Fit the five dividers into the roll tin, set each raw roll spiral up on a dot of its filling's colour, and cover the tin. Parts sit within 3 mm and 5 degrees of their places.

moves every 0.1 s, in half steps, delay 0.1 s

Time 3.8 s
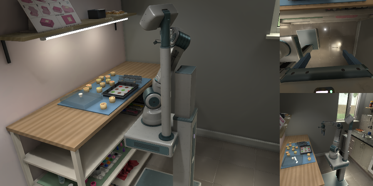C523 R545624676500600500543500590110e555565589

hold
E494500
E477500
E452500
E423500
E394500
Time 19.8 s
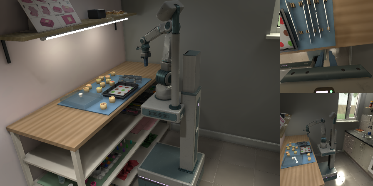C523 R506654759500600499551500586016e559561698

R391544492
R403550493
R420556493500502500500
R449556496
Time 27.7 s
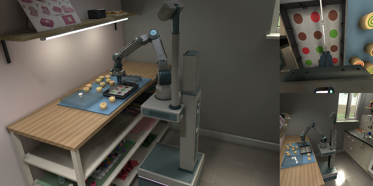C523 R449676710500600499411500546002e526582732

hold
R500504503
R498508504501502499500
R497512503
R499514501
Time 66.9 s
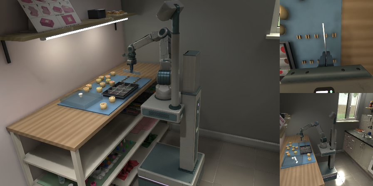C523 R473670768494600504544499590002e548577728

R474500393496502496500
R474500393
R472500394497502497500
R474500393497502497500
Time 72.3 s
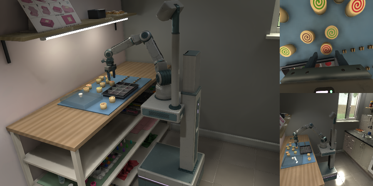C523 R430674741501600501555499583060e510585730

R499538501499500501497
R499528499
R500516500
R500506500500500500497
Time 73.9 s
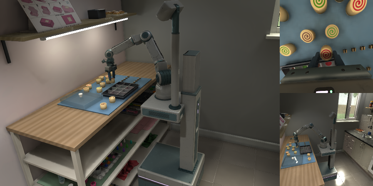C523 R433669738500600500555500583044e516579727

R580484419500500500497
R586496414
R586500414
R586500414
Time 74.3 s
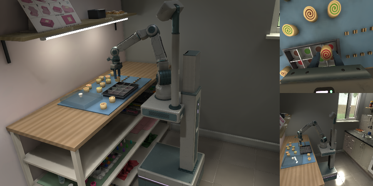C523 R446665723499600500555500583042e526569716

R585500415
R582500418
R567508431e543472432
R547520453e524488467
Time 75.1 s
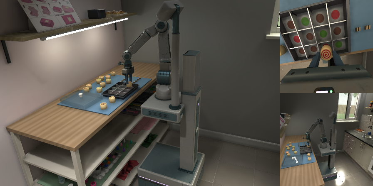C523 R470669700500600500555500583042e540558694

hold
R500510500
R500524500
R500538500
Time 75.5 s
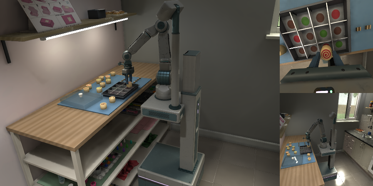C523 R470671700500600500555500583042e538558695

R499544499
R500538500
R500528500
R500514500
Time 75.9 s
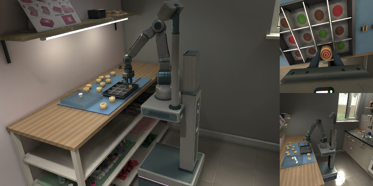C523 R470678700500600500555500583042e533560699

R500506500500500500510
hold
hold
hold
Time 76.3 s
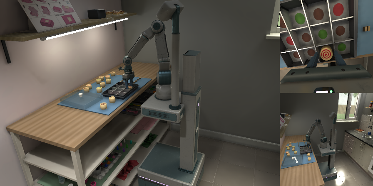C523 R470680700500600500555500583052e533560700

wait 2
R500478500500498500500
R496456496500494500507
R482442473501486499500
R466446447500478500500
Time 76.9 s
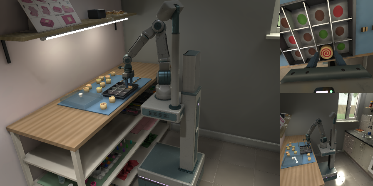C523 R469674699500600500553500585059e536558696

R449466422500474500500
R442486409500474500500
R437498403500472500500
R437502403500472500500
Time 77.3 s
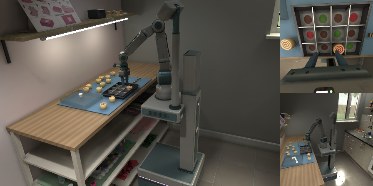C523 R459668683500600500537500593059e528558694

R437502403500472500500
R437502403499472501500
R438502405499474501500
R445506412500476500500
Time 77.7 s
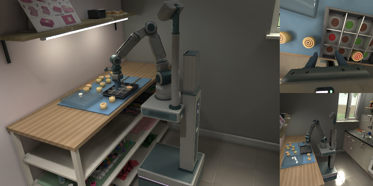C523 R446668664500600500519500598059e510563697

R461516435500480500500
R476526462500486500500
R491520487499492501500
hold
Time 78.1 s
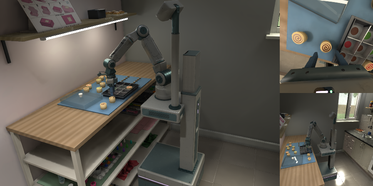C523 R439672653500600501507499600059e499568697

hold
hold
hold
R496512504e488512514
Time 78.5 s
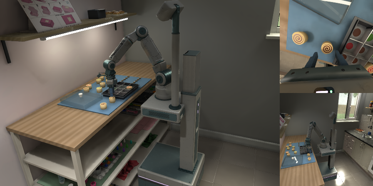C523 R438672653500600500506500600059e499568697

R491526505e475524526
R491538505e468528524
R496538501500500500497e470526520
R501528499e480520514
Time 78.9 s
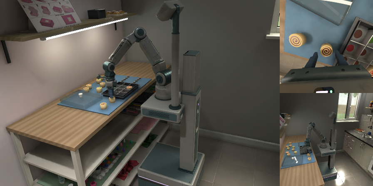C523 R437677654500600500506500600059e495572701

R500516500500500500497e490512507
R500506500
R500502500500500500497
hold
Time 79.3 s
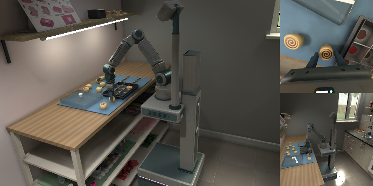C523 R437681653500600500506500600050e492575702

R501500501500500500497
hold
R500498500500500500497
hold
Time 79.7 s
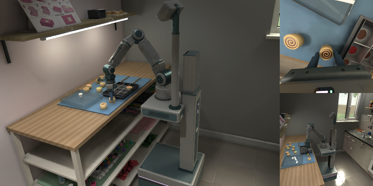C523 R437681654500600500506500600048e492575702

R500488500500500500497
R500470500500500500497
R507446510500500500497
R519426526500500500497
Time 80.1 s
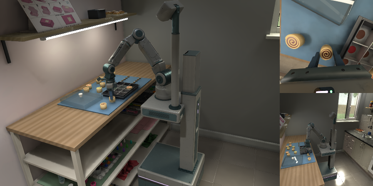C523 R437678654500600500506500600045e494574702

R537430548500498500497
R554456570500498500497
R565482584500498500500
R571494590500498500500
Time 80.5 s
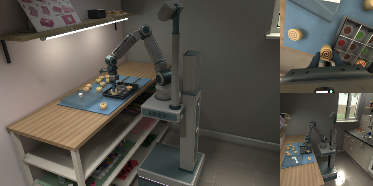C523 R445666664500600500505500600042e514566706

R571500587
R567504586500498500500
R553510571e567506533
R535520546
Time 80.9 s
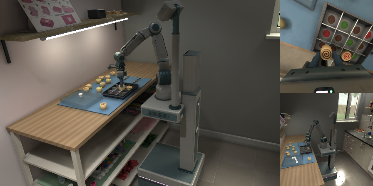C523 R458666679499600500504500600042e529565710

R518522522
R505514506501498499500
hold
hold
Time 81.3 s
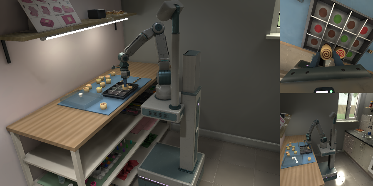C523 R463669685500600500502500600042e533566713

R499512501
R500524503
R499538501
R500542500
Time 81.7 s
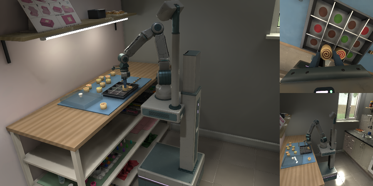C523 R462672686500600500502500600042e530567714

R501538499
R500526500
R500514500
R500506500500500500510
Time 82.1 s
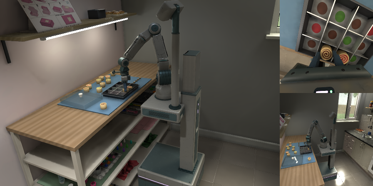C523 R462679686500600500502500600042e526567714

hold
hold
hold
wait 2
R500476500500502500500
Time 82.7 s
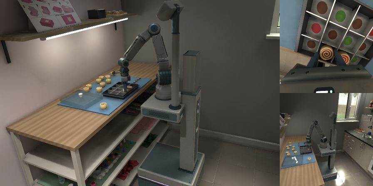C523 R462680686500600500503500600052e526567714

R494454503500504500508
R466442513500508500500
R431448526500510500500
R401468535500512500500e444526522
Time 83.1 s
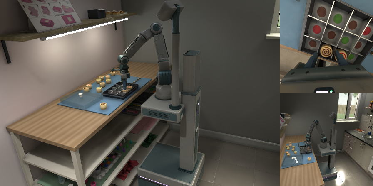C523 R460672686500600500505500600060e529566713

R391488539500514500500
R387500540500514500500
R384500543500514500500
R385500542500514500500
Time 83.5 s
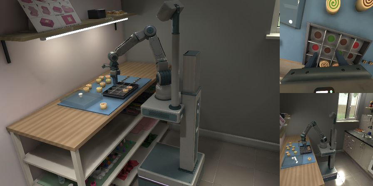C523 R437668695500600500515500599060e511575719

R385502542501514501500
R387504540501512501500
R396506538501512501500
R423518529501510501500
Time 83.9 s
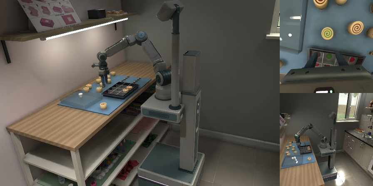C523 R417668702500600500523500597060e498584721

R453526517501508501500
R481520506
R494508503
hold
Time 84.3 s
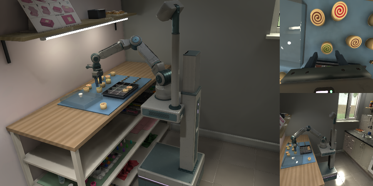C523 R406672706500600500529500596060e489591722

hold
hold
R497512503
R497526506
R497538506
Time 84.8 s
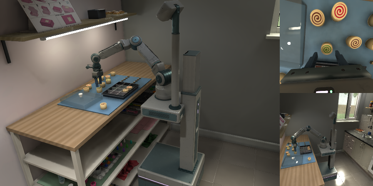C523 R405674707500600500529500596060e488592722

R499540501500500500497
R499530499e493520512
R500516500500500500497
R501506501
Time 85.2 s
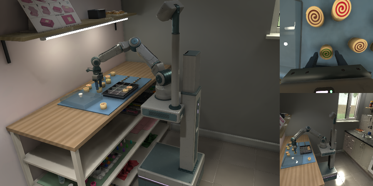C523 R405681707500600500529500596054e487596725

R500500500500500500497
hold
R500500500500500500497
hold
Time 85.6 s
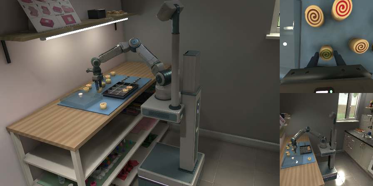C523 R405681707500600500529500596049e486596725

R500500500500500500497
R500500500
R500488500500500500497
R501468501500500500497
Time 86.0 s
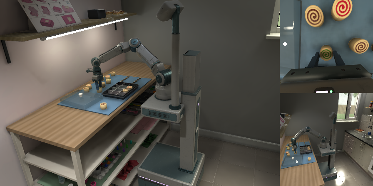C523 R405681707500600500529500596046e487596725

R511444498500500500497
R531424493500500500497
R561430486500500500497
R588454480500500500497
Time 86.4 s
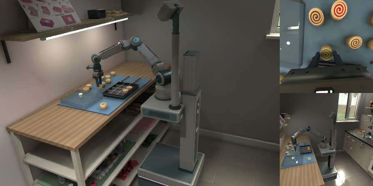C523 R409669706500600500529500596043e494588723

R604484476
R605498475
R588508480
R558520486
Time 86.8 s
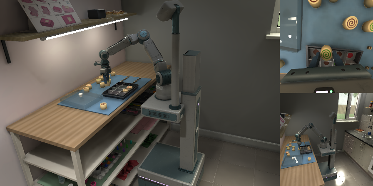C523 R426666702500600501529500596042e507579722

R527524494e516490496
R509514497
hold
hold
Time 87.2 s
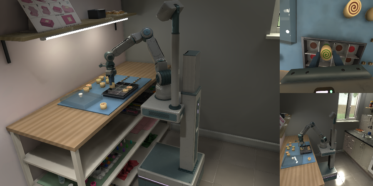C523 R434669700500600500529500596042e512576721

hold
R500512500
R500526500
R500540500
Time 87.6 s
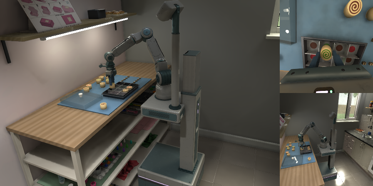C523 R434672700500600500529500596042e511577722

R500544500
R500538500
R500526500
R500512500
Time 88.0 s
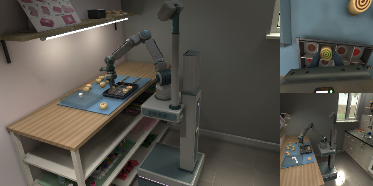C523 R434679700500600500529500596042e508579723

R500506500499500501510
hold
R501500501
hold
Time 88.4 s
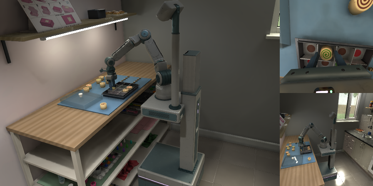C523 R434680700500600500529500596052e508580724

hold
hold
R500496500
R500480500
R497460506500502500507
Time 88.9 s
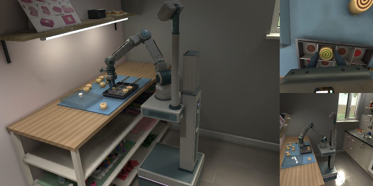C523 R434679700500600500529501596052e508580724

R482444525500504500500
R465444547500508500500
R445464570500510500500
R436486584501510499500
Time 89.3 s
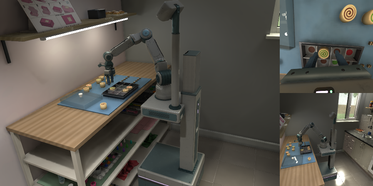C523 R430669707500600499532501595059e510579723

R432500591501510499500
R432502591500510500500
R435504589501510501500
R441508580501510501500
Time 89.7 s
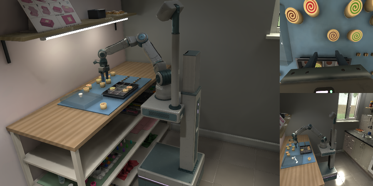C523 R415668727500600499540500592059e500590730

R456518555
R475526532500504500500
R490520512
R497508506501502501500
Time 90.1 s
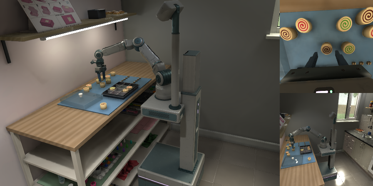C523 R409672735501600499543500590059e494597732

R500500500
hold
hold
R500514500
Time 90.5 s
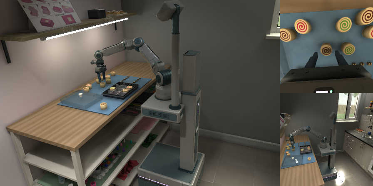C523 R409672735500600500543500590059e495597732

R501528499
R501538499
R499538499500500500497
R499528499
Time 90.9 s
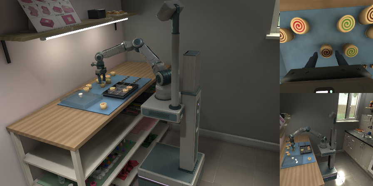C523 R409679735500600500543500590056e494599733

R500516500500500500497
hold
R501502499500500500497
hold
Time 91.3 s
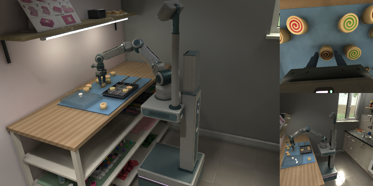C523 R409681735500600500543500590050e493600733

R500500500500500500497
hold
R500498500500500500497
hold
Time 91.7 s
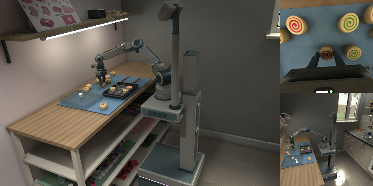C523 R409681735500600500543500590047e493600733

R500500500500500500497
R500496500500500500497
R500476500500500500497
R504452496500500500497
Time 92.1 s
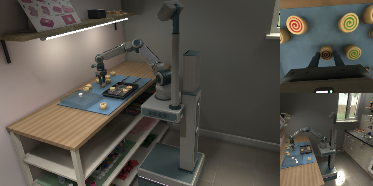C523 R409680735500600500543500590044e494599733

R520430481500500500497e523454481
R538424462
R560444438
R575474422
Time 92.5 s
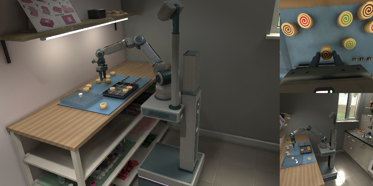C523 R413667730500600500543500590042e498592730

R583494413
R585498412
R585498412
R585500412
